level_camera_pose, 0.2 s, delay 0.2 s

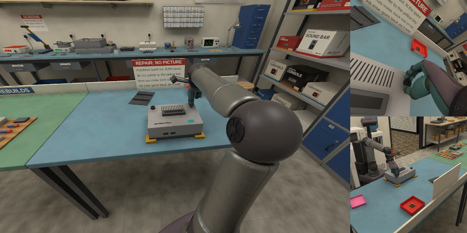R 88 377 613, 0 100 0, 12 0 99, 17, tips 13 30 124, 24 62 125, 6 62 124, -10 43 56, -22 42 51. Base. Head -24 37. Camera 1342, 0 60 80, 100 0 0
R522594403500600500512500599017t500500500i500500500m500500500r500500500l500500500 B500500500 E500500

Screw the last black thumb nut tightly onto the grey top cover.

R522595403500600500572500569003t501501499
